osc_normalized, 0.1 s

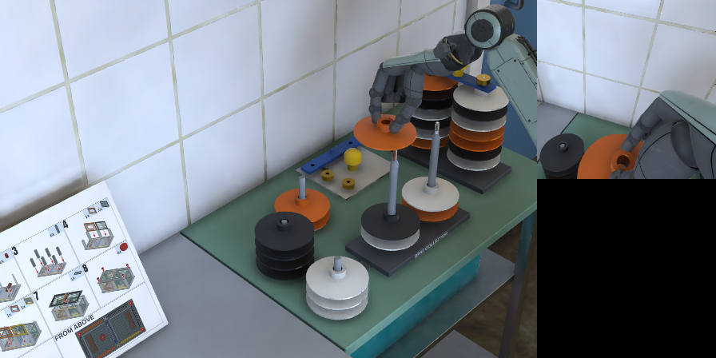R 494 193 308, -5 42 -90, 99 14 1, 14, tips 19 32 149, 21 77 150, 8 53 76, -14 51 68. Base. Camera -613 1113 1213, 70 -41 -59, -53 -85 -3

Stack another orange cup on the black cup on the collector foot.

[-0.040, -0.026, -0.039, 0.000, 0.000, 0.000, 1.00, 0.000, 0.000, 0.000, 0.000, 0.000, 0.000, 0.000, 0.000, 0.000, 0.000, 0.000, 0.000, 0.000, 0.000, 0.000]
